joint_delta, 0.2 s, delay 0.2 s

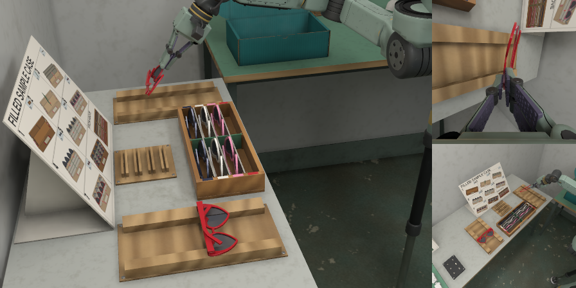R joints 74 90 -76 100 -95 66 -78, 833 -172 122, 60 17 -78, 75 21 62, 3. Torso joints 618. Base. Camera 582 1171 693, 8 -85 -52, -100 -7 -3

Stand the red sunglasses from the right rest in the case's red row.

R460597520515628666543497 B500500500
